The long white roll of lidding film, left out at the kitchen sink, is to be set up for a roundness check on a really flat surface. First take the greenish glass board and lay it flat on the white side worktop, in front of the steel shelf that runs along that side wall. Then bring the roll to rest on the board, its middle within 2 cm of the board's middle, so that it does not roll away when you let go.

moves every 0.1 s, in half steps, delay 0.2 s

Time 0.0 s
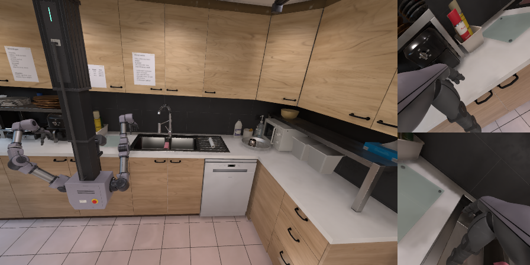C520 R324668683500600500492500600096t515488623i526605624m505606625r484606622l460602603e330682609 L167668592500600500509500400096t515512623i526395624m505394625r484394622l460398603e182674513

hold
R510492495499502502500
R528480487497504501500
R552476486497508505500
R574486496498510511500
R578506520501512510500
R568524542505512508500
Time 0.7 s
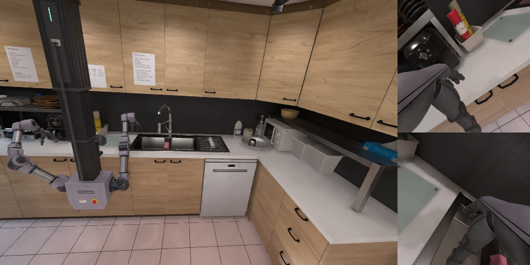C520 R332664681497600498496502600096t515488623i526605624m505606625r484606622l460602603e334676604 L167668592500600500509500400096t515512623i526395624m505394625r484394622l460398603e182674513

R552534548506510506500
R535530537507506504500
R521522523503504502500
hold
hold
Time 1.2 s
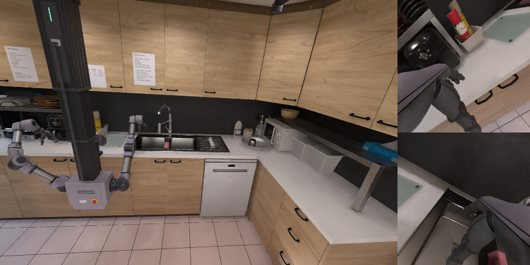C520 R347671691490599503505498600096t515488623i526605624m505606625r484606622l460602603e343684613 L167668592500600500509500400096t515512623i526395624m505394625r484394622l460398603e182674513

hold
R500500500
R500498500
R500492500e501494503 L500492500e500492500
R500480500e501484503 L500478500e500478500
R500466500e501470503 L500466500e500466500
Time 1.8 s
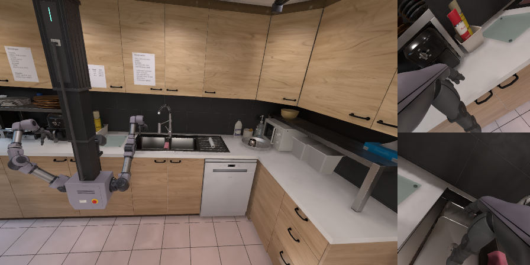C520 R347670691490599503505498600096t515488623i526605624m505606625r484606622l460602603e343683613 L167667592500600500509500400096t515512623i526395624m505394625r484394622l460398603e182673513

R500454500e501448491 L500456500e502458501
R500446500e503416466 L500448500e506450506
R500448500e504416464 L500450500e506452506
R500454500e501448491 L500456500e502456501
R501456503e501456498 L500456500e500458500
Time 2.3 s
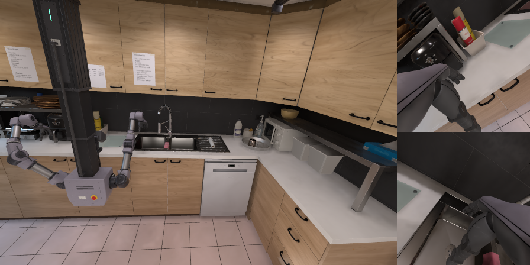C520 R347659690490599502505498600096t515488623i526605624m505606625r484606622l460602603e343671610 L167656592500600500509500400096t515512623i526395624m505394625r484394622l460398603e183664514

R501458503e501462503 L500458500e500458500
R500454500e501454498 L500456500e500456500
R499458502e500458500 L500458500e500458500
R500454500e501456498 L500456500e500456500
R499460502e500466507 L500458500e500458500
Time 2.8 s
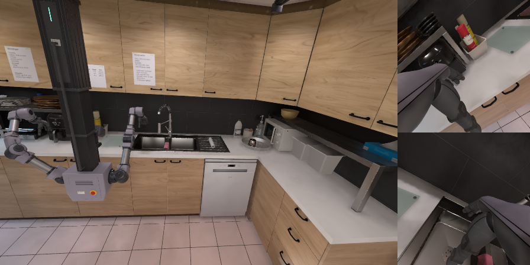C520 R347647691490599503505498600096t515488623i526605624m505606625r484606622l460602603e343657608 L167644592500600500509500400096t515512623i526395624m505394625r484394622l460398603e183652514

R500458500e499468509 L500458500e500458500
R500466500e498488525 L500466500e496464495
R500476500e498506532 L500478500e493474493
Re500506519
hold
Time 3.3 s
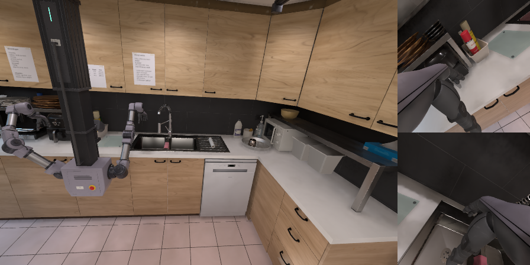C520 R347637691490599503505498600096t515488623i526605624m505606625r484606622l460602603e343648611 L167633592500600500509500400096t515512623i526395624m505394625r484394622l460398603e183641514

hold
hold
hold
R500500500 L500498500
Re500512512 L500492500
R500502500e498522525 L500484500e500484500
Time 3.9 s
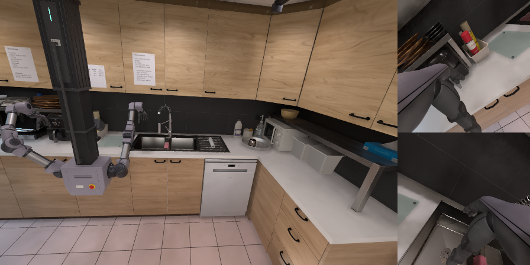C520 R347636691490599503505498600096t515488623i526605624m505606625r484606622l460602603e343649613 L167633592500600500509500400096t515512623i526395624m505394625r484394622l460398603e182639513

Re496524531 L500478500e500478500
R500500500e499518528 L500476500e500476500
Re499510521 L500478500e500478500
R500500500 L500486500e500486500
hold
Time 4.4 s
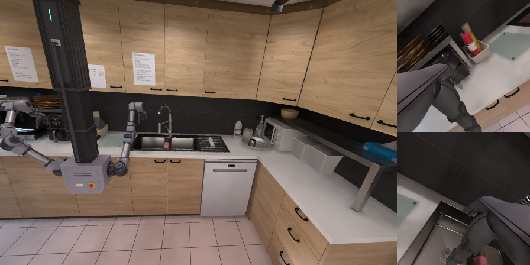C520 R347636691490599503505497600096t515488623i526605624m505606625r484606622l460602603e342653619 L167628592500600500509500400096t515512623i526395624m505394625r484394622l460398603e182635513

hold
hold
hold
R499516516499502502500
R494538534498504503500
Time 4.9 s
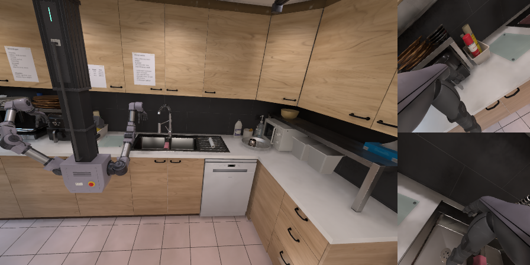C520 R347636691490599503505498600096t515488623i526605624m505606625r484606622l460602603e342654621 L167626592500600500509500400096t515512623i526395624m505394625r484394622l460398603e182633513

R493556548497504505500
R492566557496506507500
R492570557496506507500
R492574557497506508500
R491574554500508507500
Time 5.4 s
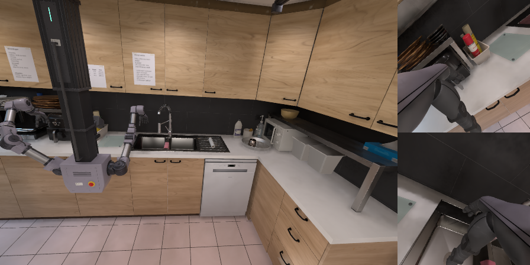C520 R345649702486599500509502600096t515488623i526605624m505606625r484606622l460602603e342659623 L167626592500600500509500400096t515512623i526395624m505394625r484394622l460398603e182633513

R491576554500508507500
R491576551502506508500
R492580549502506508500
R490582548502506508500
R490576544503506507500
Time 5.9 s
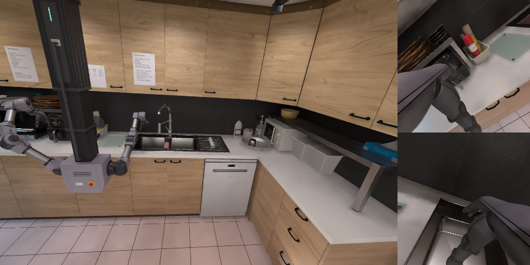C520 R342670716479598500515503599096t515488623i526605624m505606625r484606622l460602603e342668626 L167626592500600500509500400096t515512623i526395624m505394625r484394622l460398603e182633513

R493564536503506507500
R495548526504504505500
R498524513
hold
hold
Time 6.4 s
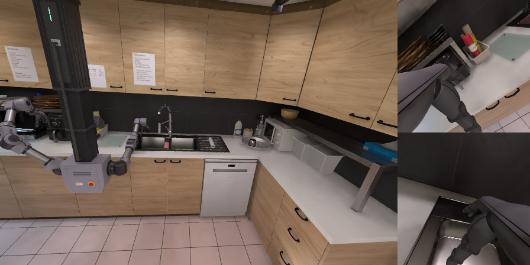C520 R340687726473596503519502598096t515488623i526605624m505606625r484606622l460602603e342678629 L167626592500600500509500400096t515512623i526395624m505394625r484394622l460398603e182633513

hold
hold
R500494500e500488500 L500494500e500494500
R500484500e501478498 L500484500e500484500
R500470500e500468500 L500472500e500472500
R500462500e500460500 L500464500e500464500
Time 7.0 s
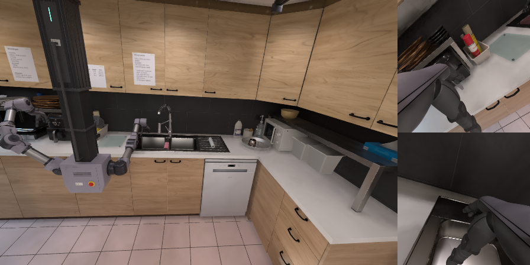C520 R340686726473596503519502598096t515488623i526605624m505606625r484606622l460602603e342678629 L168625592500600500509500400096t515512623i526395624m505394625r484394622l460398603e182632513

R500452500e499444497 L500452500e502454504
R500452500e501442496 L499450502e504454505
R500456500e499452497 L500456500e502458504
R500462500e500462500 L500462500e498462499
R500462500e500462500 L500464500e497462498
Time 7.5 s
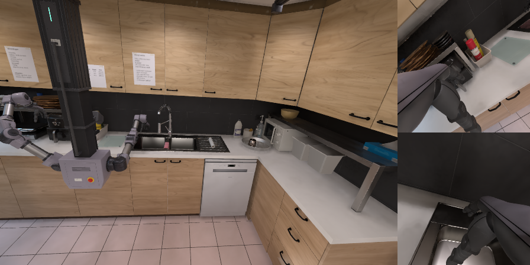C520 R340675726473596503519502598096t515488623i526605624m505606625r484606622l460602603e342666629 L167614593500600500509500400096t515512623i526395624m505394625r484394622l460398603e183622514

R500460500e500458500 L500460500e498460499
R500458500e500456500 L500458500e500458500
R500460500e500460500 L500460500e498460499
R500462500e500460500 L500462500e498460499
R500462500e500462500 L500462500e498460499
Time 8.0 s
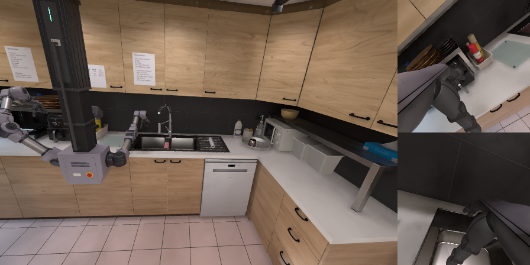C520 R340664726473596503519502598096t515488623i526605624m505606625r484606622l460602603e342654629 L167603592500600500509500400096t515512623i526395624m505394625r484394622l460398603e183611514

R500460500e500460500 L500460500e498460499
R500462500e500460500 L500460500e500460500
R500460500e500460500 L500460500e500460500
R500460500e500460500 L500460500e500460500
R500460500e500460500 L500460500e498460499
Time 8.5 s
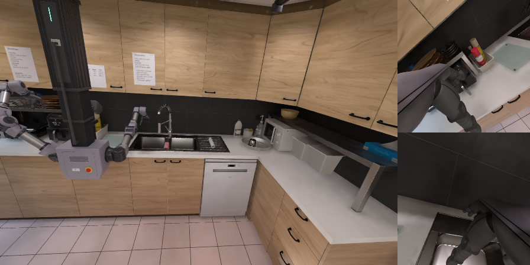C520 R340653726473596503519502598096t515488623i526605624m505606625r484606622l460602603e342644629 L167592592500600500509500400096t515512623i526395624m505394625r484394622l460398603e183600514

R500460500e500458500 L500460500e500460500
R500462500e500460500 L500462500e498462499
R500466500e499470502 L500468500e498466496
R500474500e499484504 L500474500e493470493
R500488500e499494504 L500486500e494482494
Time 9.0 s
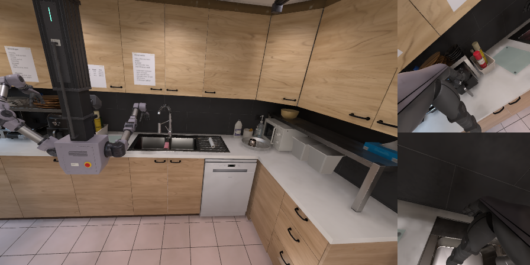C520 R340643726473596503519502598096t515488623i526605624m505606625r484606622l460602603e342633629 L167582592500600500509500400096t515512623i526395624m505394625r484394622l460398603e183590514

hold
hold
hold
hold
hold
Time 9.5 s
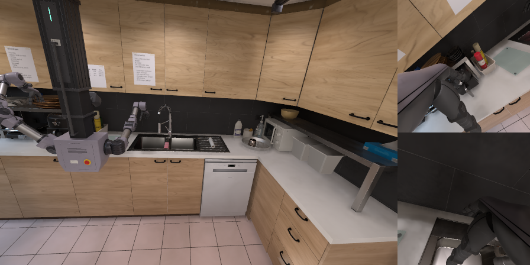C520 R340640726473596503519502598096t515488623i526605624m505606625r484606622l460602603e342631629 L167579592500600500509500400096t515512623i526395624m505394625r484394622l460398603e182586513

B499498503
B498491511
B496480522
B494470534
B492460545
R501500498 B490453554
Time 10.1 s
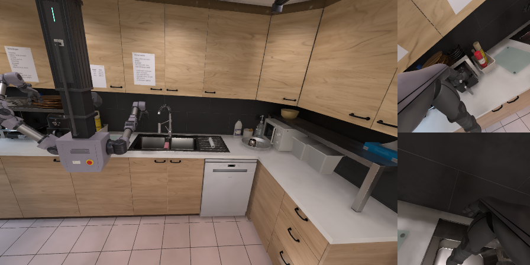C520 R337640728473596502514502599096t515488623i526605624m505606625r484606622l460602603e343631630 L170579586500600500513500401096t515512623i526395624m505394625r484394622l460398603e187586509

B489446562
B489441568
B489436573
B489434575
B489433576
